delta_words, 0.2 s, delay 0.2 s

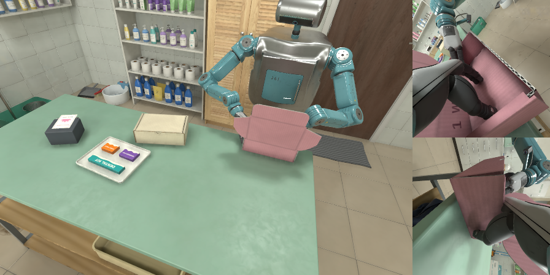R 206 659 792, -17 74 -65, 93 -9 -34, 4, tips 15 38 123, 20 56 123, 5 58 124. L 367 668 778, -4 100 -9, 94 1 -33, 71, tips 15 -4 125, 20 -88 125, 4 -92 125. Base. Camera 1465, 2 63 78, 100 -3 0

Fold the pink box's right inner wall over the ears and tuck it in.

R left 1 down 20 near 1 tipaway 0 close 4t502518493i500492497m499495498 L right 1 down 7 tipaway 0 open 3t500502500i501497500m500500500 B500500500
